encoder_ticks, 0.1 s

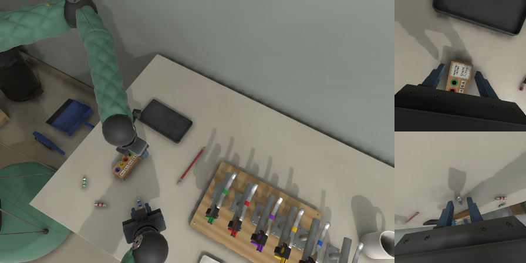R joints 42 78 -37 118 -63 75 -57, 617 -387 24, 1 64 -77, -100 1 0, 32. L joints 94 10 -90 103 85 -97 131, 660 -183 31, 15 12 -98, 62 -79 0, 72. Torso joints 453. Camera 641 -571 876, 26 40 -88, 92 -37 10
2520,2939,1622,3387,1330,2899,1401,32,3115,2158,1027,3215,3017,942,3533,72,453

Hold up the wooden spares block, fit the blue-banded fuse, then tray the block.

2511,2933,1616,3389,1319,2887,1399,25,3102,2160,1017,3216,3000,954,3533,61,460
